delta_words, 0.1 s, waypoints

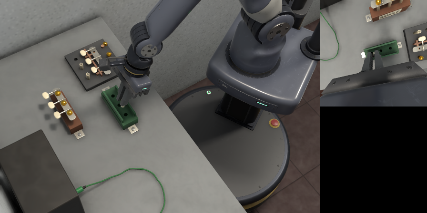R -63 1021 630, -28 95 -17, -54 -1 84, 9. Camera 1116, 3 86 51, 100 -4 0

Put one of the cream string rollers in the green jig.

R right 8 down 19 near 10 tipaway 0 close 2
